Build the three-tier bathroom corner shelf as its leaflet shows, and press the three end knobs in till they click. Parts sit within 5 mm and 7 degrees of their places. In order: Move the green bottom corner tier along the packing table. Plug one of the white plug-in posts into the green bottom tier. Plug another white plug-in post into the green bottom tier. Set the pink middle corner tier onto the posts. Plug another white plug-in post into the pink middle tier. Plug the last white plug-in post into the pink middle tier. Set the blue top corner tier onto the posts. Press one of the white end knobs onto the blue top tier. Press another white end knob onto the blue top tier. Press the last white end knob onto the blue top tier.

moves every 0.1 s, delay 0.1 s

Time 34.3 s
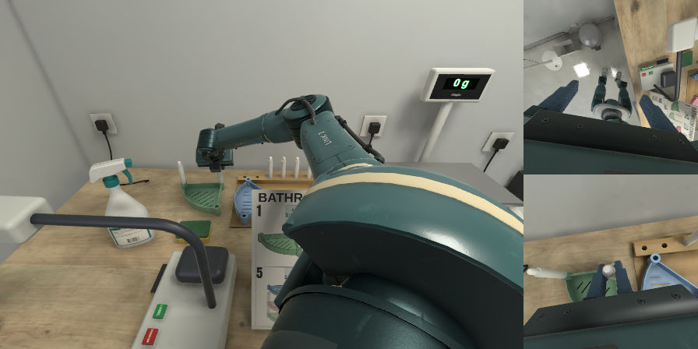C535 R464616431494577564600500510017e522544356 L408515254500600500553500585110e424477183 E442534

R499504509
R500506503
R500508500
R500510500
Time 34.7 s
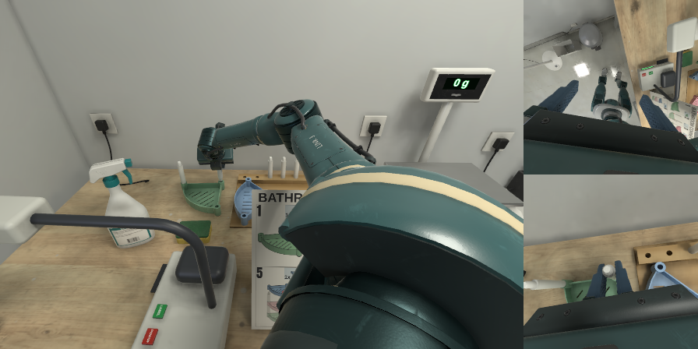C535 R463618435494577564600500510017e520546356 L408515254500600500553500585110e424477183 E442534

R500510500
R500508500
R500505500
hold
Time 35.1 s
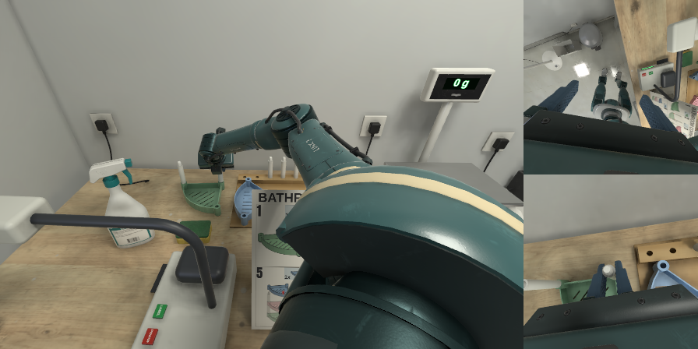C535 R463622435494577564600500510017e518548356 L408515254500600500553500585110e424477183 E442534

hold
hold
R500501500500500500517
hold
